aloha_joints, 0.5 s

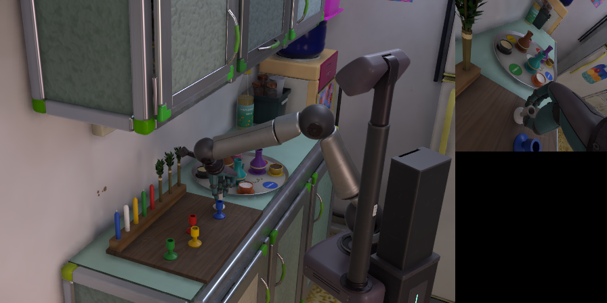R joints -56 30 -18 85 -27 78 113, 478 237 63, 0 0 -100, 42 -91 0, 16, tips 15 30 124, 24 60 125, 6 61 125, -10 40 59, -21 40 54. Torso joints 549. Base. Camera -867 1236 976, 72 -55 -41, -60 -80 3
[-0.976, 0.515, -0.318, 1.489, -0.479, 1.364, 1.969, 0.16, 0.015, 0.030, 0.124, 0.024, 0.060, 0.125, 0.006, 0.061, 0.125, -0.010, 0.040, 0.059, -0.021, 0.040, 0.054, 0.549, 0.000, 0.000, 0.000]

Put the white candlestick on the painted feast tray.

[-0.946, 0.490, -0.329, 1.432, -0.483, 1.414, 1.898, 0.01, 0.016, 0.043, 0.120, 0.023, 0.054, 0.123, 0.006, 0.055, 0.122, -0.010, 0.042, 0.056, -0.021, 0.041, 0.052, 0.549, 0.000, 0.000, 0.000]
